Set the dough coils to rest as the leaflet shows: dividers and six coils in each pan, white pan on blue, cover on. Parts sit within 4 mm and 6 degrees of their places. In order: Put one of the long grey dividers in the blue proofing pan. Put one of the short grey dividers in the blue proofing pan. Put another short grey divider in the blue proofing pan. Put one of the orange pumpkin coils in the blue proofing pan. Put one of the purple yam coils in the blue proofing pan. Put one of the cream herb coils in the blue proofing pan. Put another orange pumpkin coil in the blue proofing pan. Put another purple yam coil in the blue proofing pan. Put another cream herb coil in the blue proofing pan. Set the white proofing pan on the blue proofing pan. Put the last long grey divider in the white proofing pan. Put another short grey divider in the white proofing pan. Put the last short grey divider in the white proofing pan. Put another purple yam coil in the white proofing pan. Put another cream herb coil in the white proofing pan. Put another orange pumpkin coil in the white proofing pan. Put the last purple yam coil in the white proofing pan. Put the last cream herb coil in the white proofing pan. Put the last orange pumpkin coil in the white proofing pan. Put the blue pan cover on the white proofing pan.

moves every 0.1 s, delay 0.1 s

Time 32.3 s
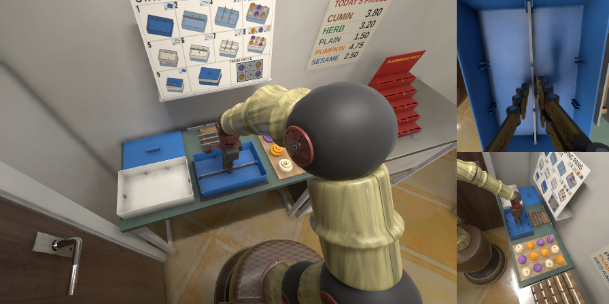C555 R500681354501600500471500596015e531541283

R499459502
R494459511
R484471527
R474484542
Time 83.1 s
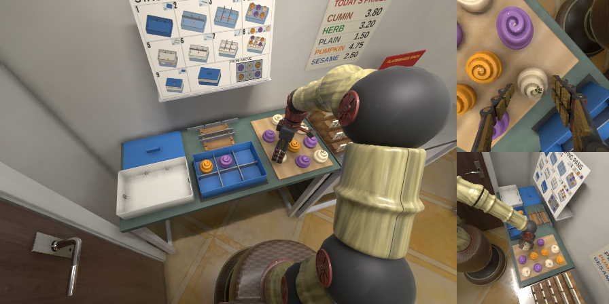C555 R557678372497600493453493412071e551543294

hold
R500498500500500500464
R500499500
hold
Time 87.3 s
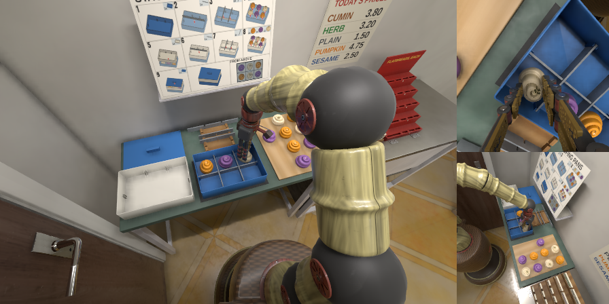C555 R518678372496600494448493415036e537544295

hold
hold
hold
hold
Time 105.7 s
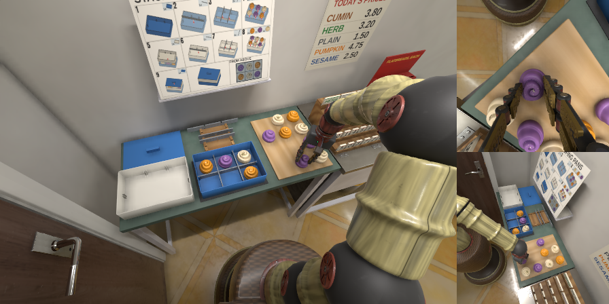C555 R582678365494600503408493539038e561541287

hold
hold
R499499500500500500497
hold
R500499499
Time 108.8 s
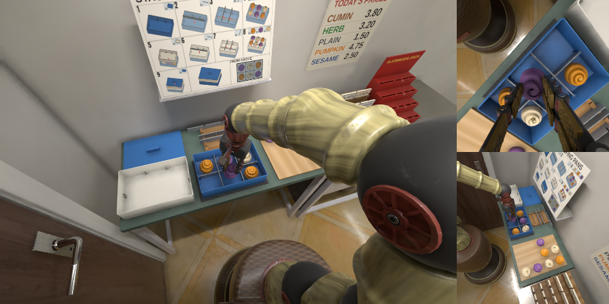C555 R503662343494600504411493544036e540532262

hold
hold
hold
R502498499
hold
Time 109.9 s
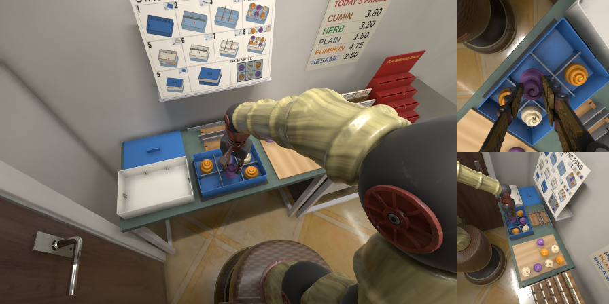C555 R503662343494600503411493544036e540532262

hold
hold
hold
hold
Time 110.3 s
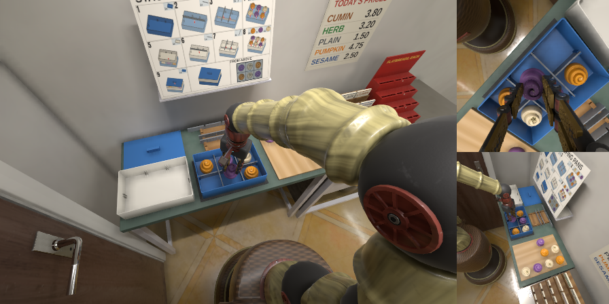C555 R503662343494600503411493544036e540532262

hold
hold
hold
hold
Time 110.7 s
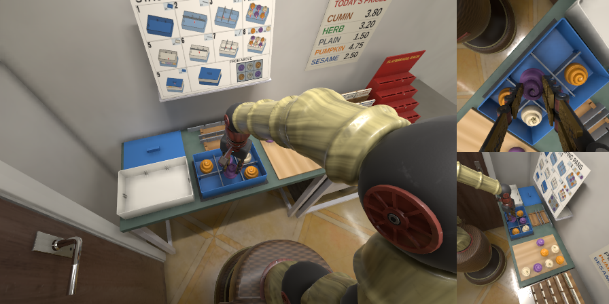C555 R503662343494600503411493544036e540532262

hold
hold
hold
hold
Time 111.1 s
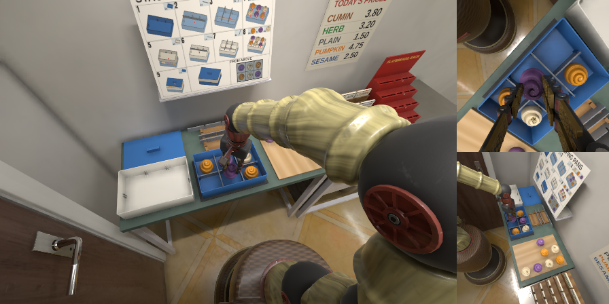C555 R503662343494600503411493544036e540532262

hold
hold
hold
hold
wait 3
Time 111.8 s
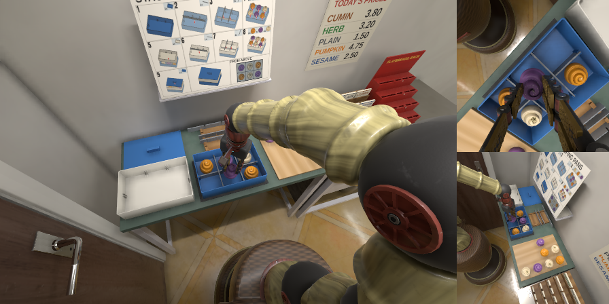C555 R503662343494600503411493544036e540532262

hold
hold
hold
hold
hold
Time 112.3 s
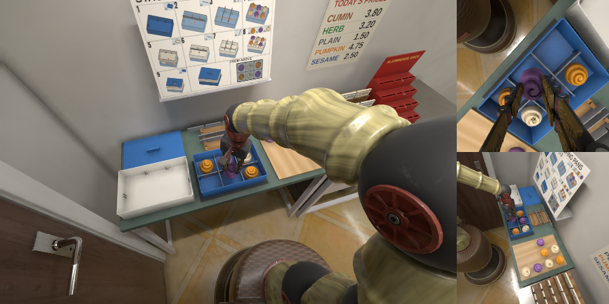C555 R503662343494600503411493544036e540532262

hold
hold
hold
hold
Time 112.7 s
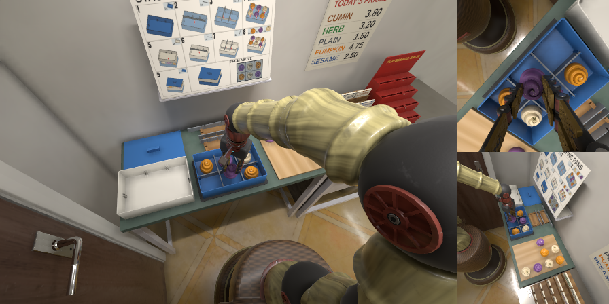C555 R503662343494600503411493544036e540532262

hold
hold
hold
hold
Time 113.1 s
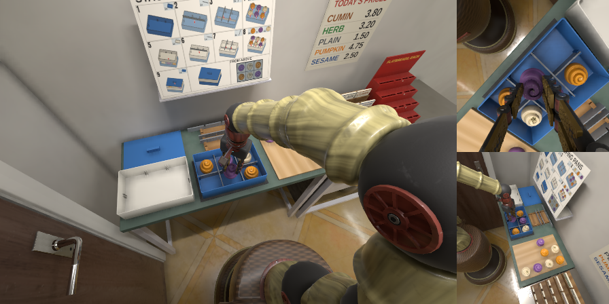C555 R503662343494600503411493544036e540532262

hold
hold
hold
hold
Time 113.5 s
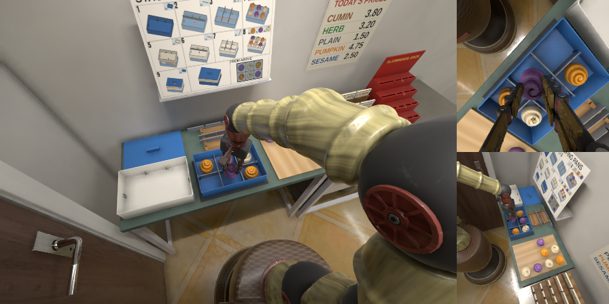C555 R503662343494600503411493544036e540532262

hold
hold
hold
hold
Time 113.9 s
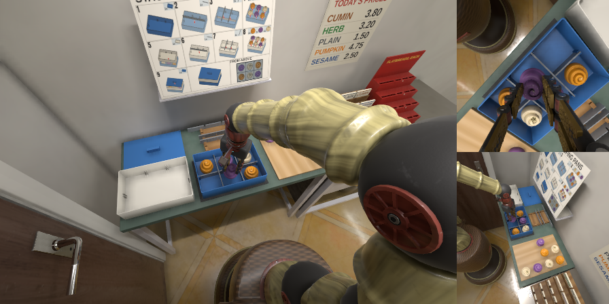C555 R503662343494600503411493544036e540532262

R503509500
R504520501
R504529500
R502531500
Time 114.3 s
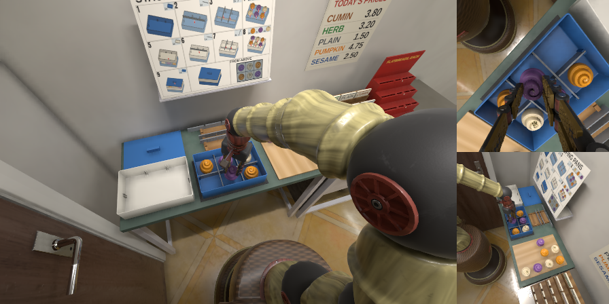C555 R503668344494600503411493544036e539533265

R501527499500500500500
R501519498500500500532
R501508499
hold
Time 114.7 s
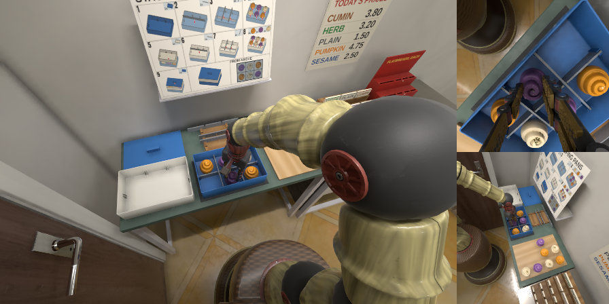C555 R504679344494600503411494544036e536536272

R501498499
hold
R501499499
hold
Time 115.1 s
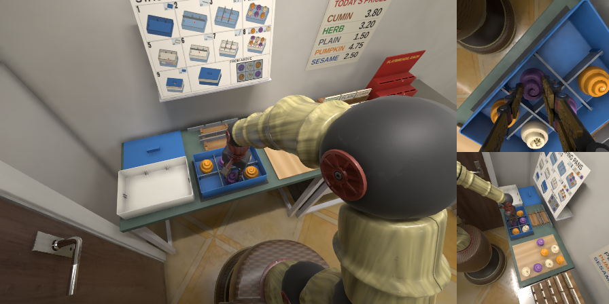C555 R504679344494600503411493544040e536536272

hold
hold
hold
hold
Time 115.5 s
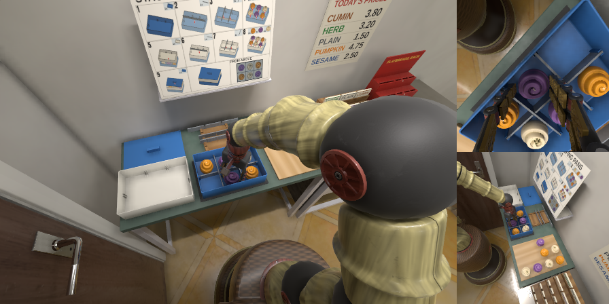C555 R504679344494600503411493544068e536536272

hold
hold
R501496499
R501492499
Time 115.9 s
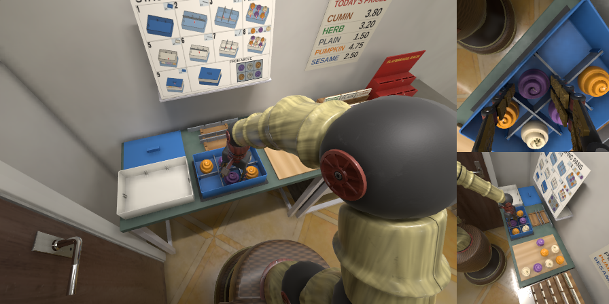C555 R504679344494600503411493544068e536536272

R501488499
R501485499
R501484499
R501485499
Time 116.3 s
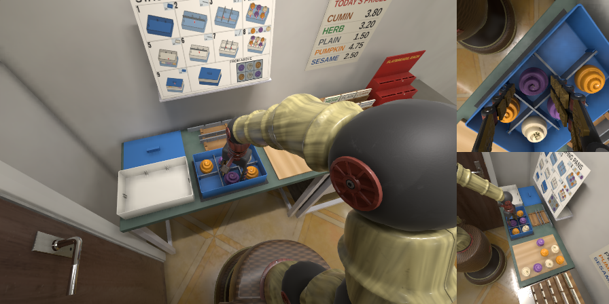C555 R504674344494600503411493544068e537535270

R501491499
hold
hold
R504488500
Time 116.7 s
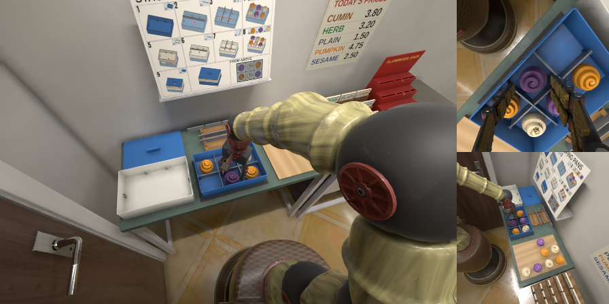C555 R504671344494600503411493544068e538534268

R511478502500502500500
R527479506500506500503
R544488510500510500500
R554496514500513500500
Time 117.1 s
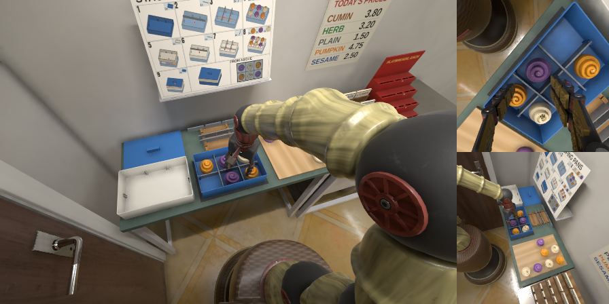C555 R512665346494600503413493549068e541533264

R557499515500513499500
R558500515500513499500
R558500515500514499500
R558501514500514498500
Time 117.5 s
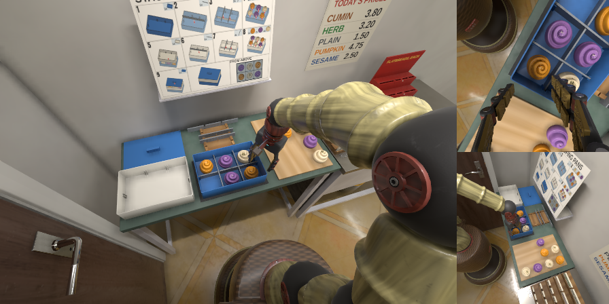C555 R535665352494600504425492565071e545533265

R558502515500513498500
R558503515500513498500
R558504515501513498500
R558505514501513498500
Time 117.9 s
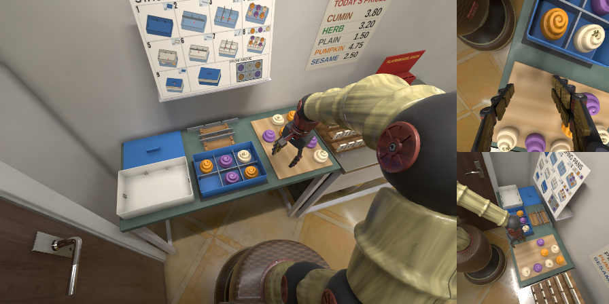C555 R559666359495600504439493579071e550534272

R558504515501514499500
R558504515500514499500
R557504515500513499500
R554504514501512498500
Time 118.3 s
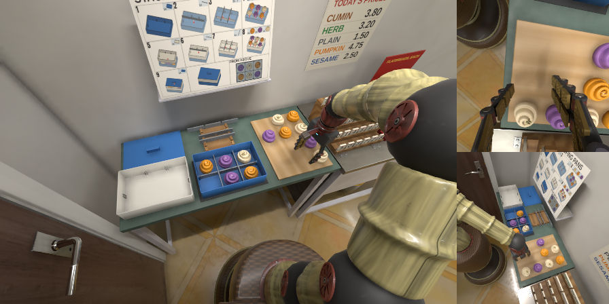C555 R583668366496600505456493590071e557537280

R549504512501511498500
R537502509501509499500
R525501506500506499500
R512500503500503498500
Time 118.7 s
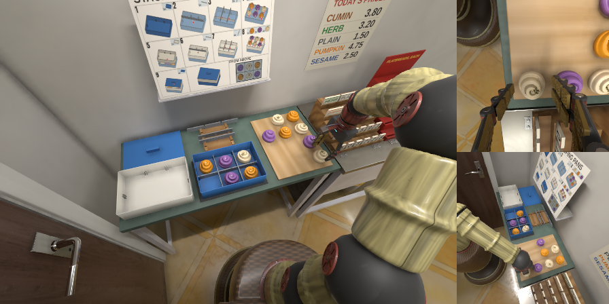C555 R601670370497600507470493595071e566541287

hold
hold
R500498499
R500500499
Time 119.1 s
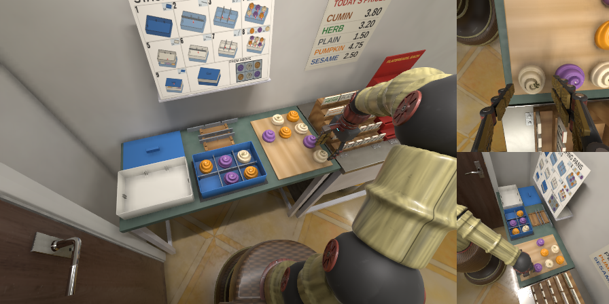C555 R604670371498600506471493595071e567542288

R499507499501501500500
R498514498
R499516499
R499514500
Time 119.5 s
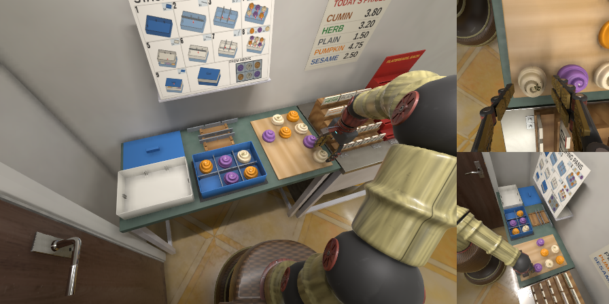C555 R603675371498600507472493596071e568543290

R499508500
hold
hold
R499498499500500500464
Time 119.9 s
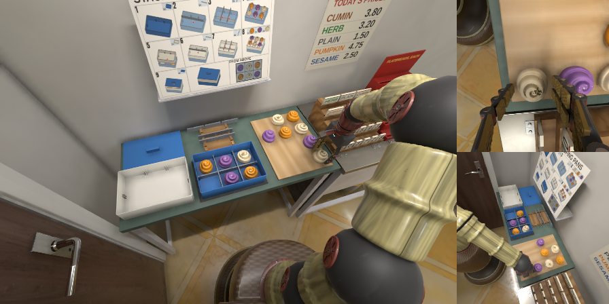C555 R603678371498600507472493596071e568544291

hold
hold
R500498499
hold
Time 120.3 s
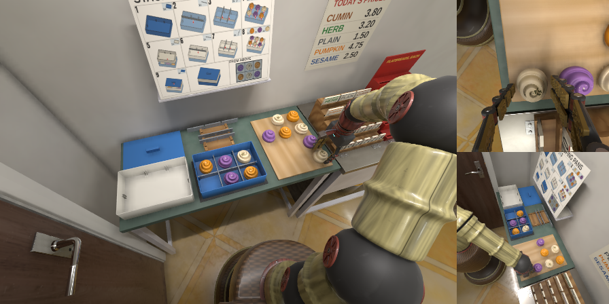C555 R603678371498600507472493596065e569544292

hold
hold
hold
hold
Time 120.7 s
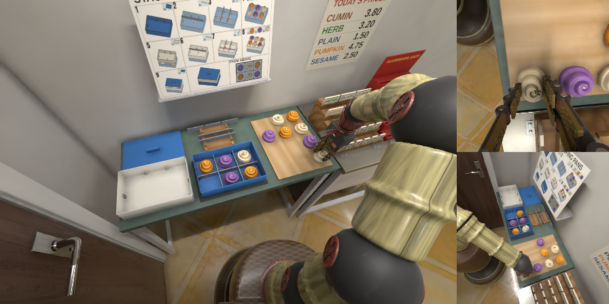C555 R604678371498600507472493596037e569544292

R499499499500500500497
hold
hold
hold
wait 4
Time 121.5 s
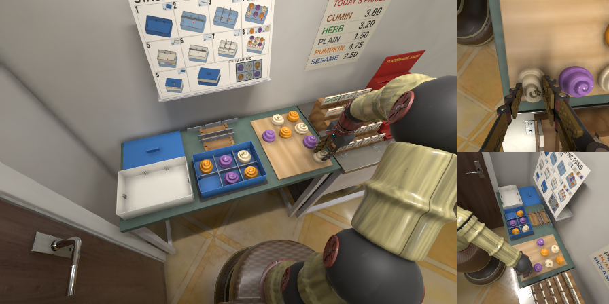C555 R603678371498600507472493596036e569544292

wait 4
R499499499
hold
hold
R499498499
R499491499
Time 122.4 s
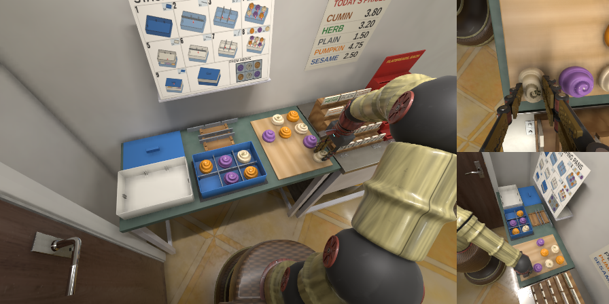C555 R603678371498600507472493596036e569544292

R499479499
R496466498
R490457496500502500500
R476461493500505500500
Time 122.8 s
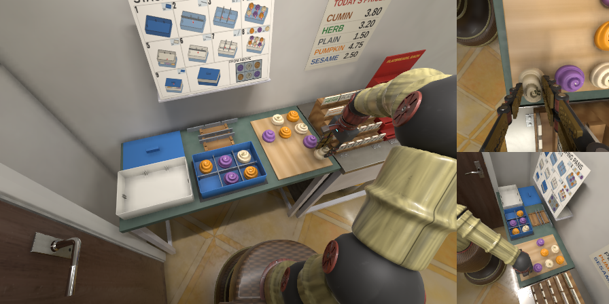C555 R602669370498600507472493596036e566542288

R457476488500508500500
R444491484500510500500
R440497483500511501500
R439499482499512501500
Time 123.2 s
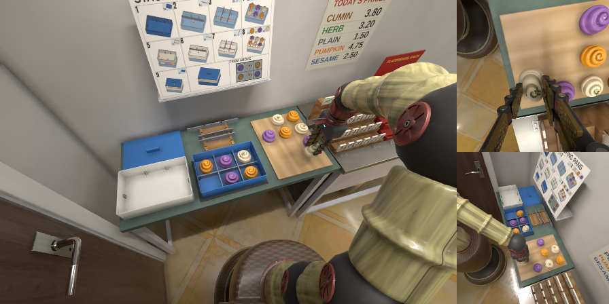C555 R584660366500600508484492598036e558536277

R439500482499512501500
R439500483500512501500
R440499483500512502500
R440499482500512502500
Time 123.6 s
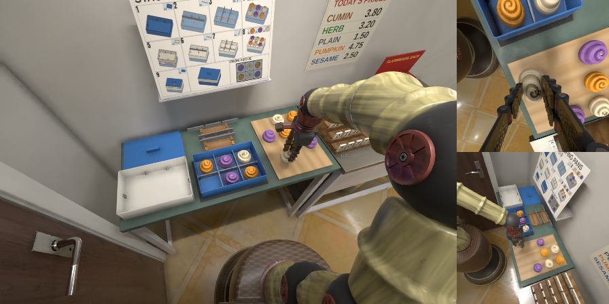C555 R558660358502600507502493600036e549533268

R440500482500511501500
R439500482499511501500
R439500483499512502500
R440500483500512502500
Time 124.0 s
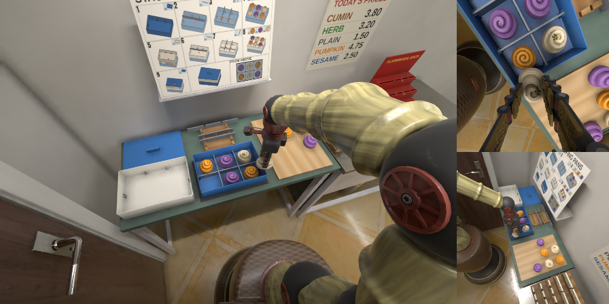C555 R532661351503600507519493598036e545532262

R440500482500512502500
R440500482500512502500
R440500483500511502500
R441500483500511502500
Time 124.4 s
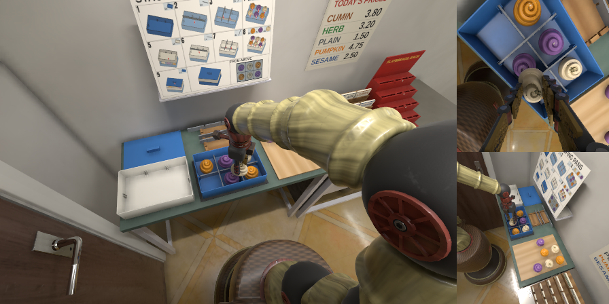C555 R507661344504600507536492593036e540532261

R443499483500511502500
R452499486500510502500
R465499490499507502500
R480499494499504502500
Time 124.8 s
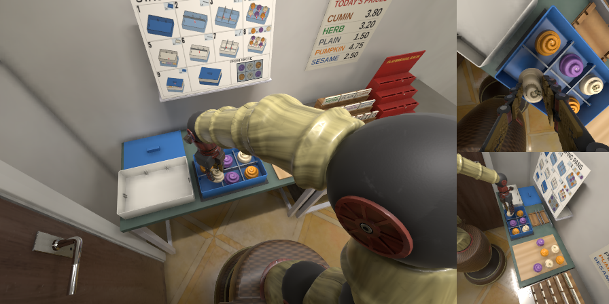C555 R485662338505600507550491586036e534533263

R492499497
hold
hold
hold
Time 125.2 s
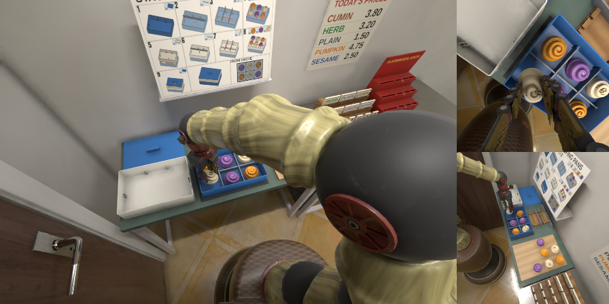C555 R481662337504600506552493585036e532533264

hold
hold
R502498500
hold
hold
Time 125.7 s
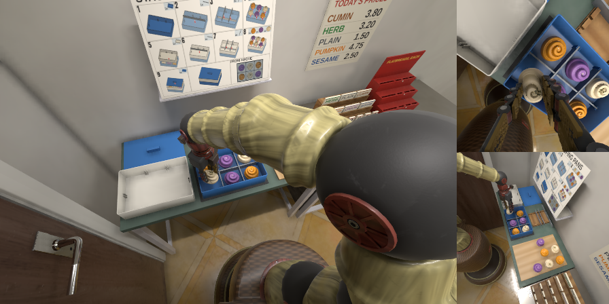C555 R481662337504600506552493585036e532533265

hold
R501509499501498500500
R502520499501497500500
R502529499500497500500
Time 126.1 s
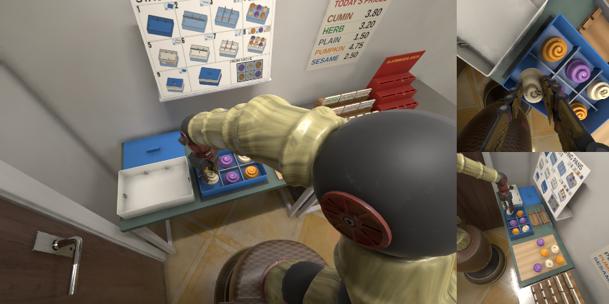C555 R481665337504600506550492586036e532534265

R502531500500497500500
R502526499
R501518498500499501533
R501508498
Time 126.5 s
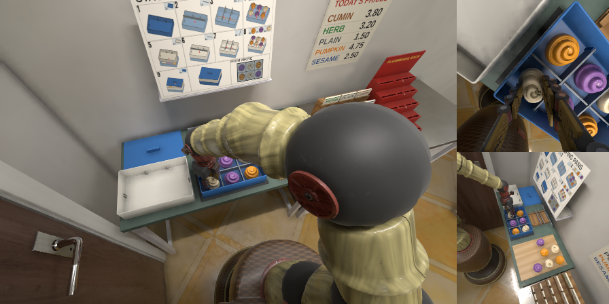C555 R482677337504600506547493588036e527537271

R501501499
hold
hold
hold
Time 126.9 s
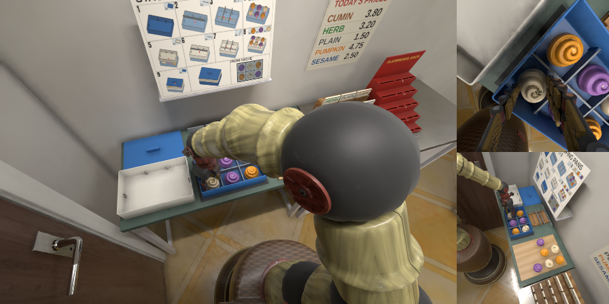C555 R482679337503600506547493588055e527538272

hold
hold
hold
R501496499
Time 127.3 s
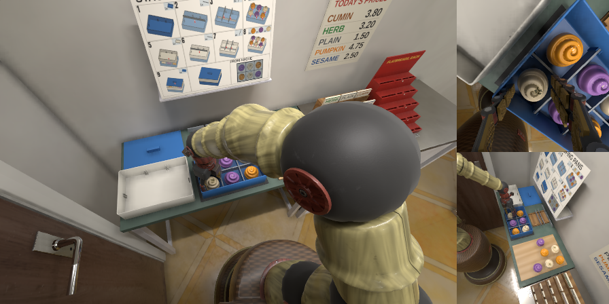C555 R482679337503600506547493588069e527538272

R501492499
R501488499
R501486499
R501485499
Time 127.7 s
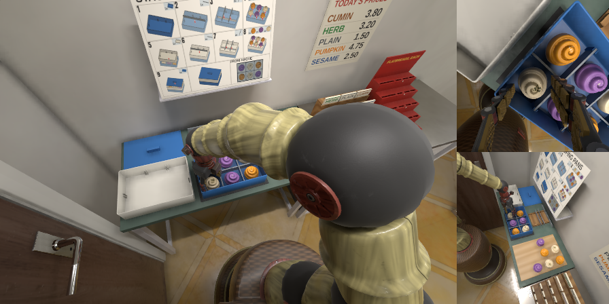C555 R482676337503600506547493588069e528537271

R501485499
R501490499
hold
hold
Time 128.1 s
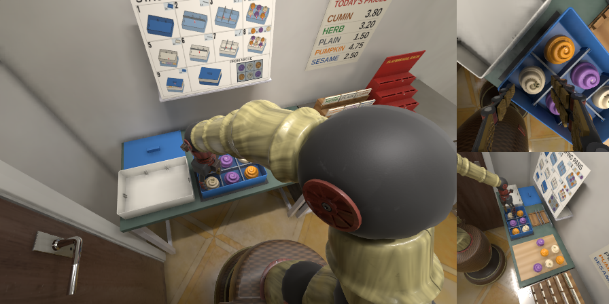C555 R482671337503600506547493588069e529535268

hold
R498486498
R493475496500497500463
R477476488500489500500
